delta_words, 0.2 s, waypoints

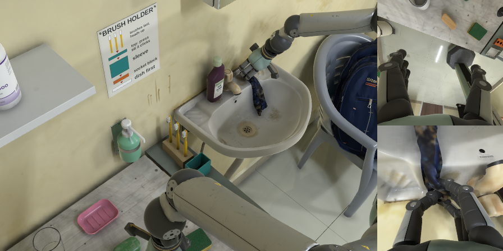R 241 1128 1275, -41 87 26, -67 -9 -74, 0, tips 0 -4 144, 23 0 145, 0 13 149, -23 -4 144. L -31 921 384, 0 100 0, 53 0 85, 126, tips 0 76 145, 23 -74 147, 0 -74 147, -23 -74 147. Base. Camera 1259, 1 75 66, 100 -1 0

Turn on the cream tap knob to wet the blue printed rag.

R right 21 up 6 near 34 tipnear 4 cw 1 tipright 7t500502499i500501501m500488496r500502501 L right 1 near 1 tipaway 0 B500500500
